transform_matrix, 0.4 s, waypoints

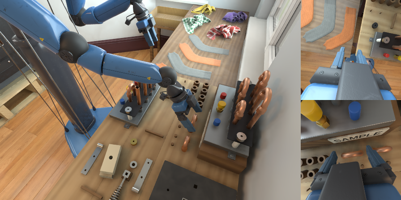R 715 -44 47, 58 0 -81, 0 -100 0, 94. L 388 280 149, 38 0 -93, 0 -100 0, 40. Base. Camera 736 -473 628, -30 59 -75, 91 42 -3
right matrix: 0.812 0.000 0.584 0.715 0.001 -1.000 -0.001 -0.044 0.584 0.002 -0.812 0.047; gripper: 0.094
left matrix: 0.925 0.003 0.379 0.388 0.004 -1.000 -0.002 0.280 0.379 0.003 -0.925 0.149; gripper: 0.040
base: 0.000 0.000 0.000

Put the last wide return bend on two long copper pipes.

right matrix: 0.811 0.001 0.585 0.715 0.001 -1.000 0.000 -0.044 0.585 0.001 -0.811 0.021
left matrix: 0.924 -0.004 0.382 0.388 -0.002 -1.000 -0.005 0.280 0.382 0.004 -0.924 0.149
base: 0.001 0.000 0.001
